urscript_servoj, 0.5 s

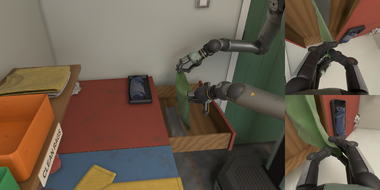R joints -17 29 4 126 -18 -55 44, 536 -332 944, 78 -7 -62, 62 -6 78, 0, tips 0 -1 141, 23 -1 143, 0 14 149, -23 0 143. L joints 42 34 -65 101 -36 -15 -64, 540 -60 929, 31 -75 -58, 92 9 37, 0, tips 0 -1 141, 23 4 142, 0 -14 149, -23 4 143. Torso joints 815. Base. Camera 839 796 1511, -5 -84 -54, -100 8 -3
servoj([-0.2968, 0.5069, 0.0644, 2.1918, -0.3113, -0.9668, 0.7626]) # right
rq_move(255) # right
set_thumb([0.000, -0.001, 0.141]) # right
set_index([0.023, -0.001, 0.143]) # right
set_middle([0.000, 0.014, 0.149]) # right
set_ring([-0.023, 0.000, 0.143]) # right
servoj([0.7268, 0.6003, -1.1269, 1.7667, -0.6215, -0.2675, -1.1241]) # left
rq_move(255) # left
set_thumb([0.000, -0.001, 0.141]) # left
set_index([0.023, 0.004, 0.142]) # left
set_middle([0.000, -0.014, 0.149]) # left
set_ring([-0.023, 0.004, 0.143]) # left
set_torso([0.815])
set_base([0.000, 0.000, 0.0000])

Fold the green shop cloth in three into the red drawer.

servoj([-0.2906, 0.5007, 0.0539, 2.1330, -0.3310, -0.9614, 0.7638]) # right
set_thumb([0.000, 0.009, 0.135]) # right
set_index([0.023, -0.002, 0.143]) # right
set_middle([0.000, -0.004, 0.142]) # right
servoj([0.7068, 0.5800, -1.1505, 1.7230, -0.5979, -0.2695, -1.1622]) # left
set_thumb([0.000, -0.010, 0.136]) # left
set_middle([0.000, 0.004, 0.142]) # left
set_ring([-0.023, 0.003, 0.143]) # left
